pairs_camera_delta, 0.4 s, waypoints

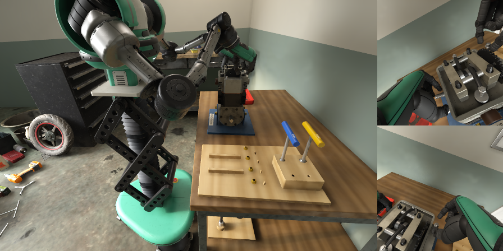R 223 -222 738, 9 63 77, 99 3 -15, 11, tips 15 29 125, 15 66 125, 6 43 74, -10 40 66, -22 39 59. L 213 -248 907, 1 95 30, -99 -3 13, 21, tips 15 -22 124, 15 -72 125, 6 -43 74, -10 -40 66, -21 -39 60. Base. Camera 1242, -6 -86 -51

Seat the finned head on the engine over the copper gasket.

R: position x=-11 y=+1 z=+2 grip=+1 thumb thumb_x=+0 thumb_y=-1 thumb_z=-1 index index_x=+0 index_y=+0 index_z=+0 middle middle_x=+0 middle_y=+0 middle_z=+0 ring ring_x=+0 ring_y=+0 ring_z=+0 little little_x=+0 little_y=+0 little_z=-1 | L: position x=+0 y=+0 z=+0 grip=+1 thumb thumb_x=+0 thumb_y=+0 thumb_z=+0 index index_x=+0 index_y=+1 index_z=+0 middle middle_x=+0 middle_y=+0 middle_z=-1 ring ring_x=+0 ring_y=+0 ring_z=-1 little little_x=+0 little_y=+0 little_z=+0
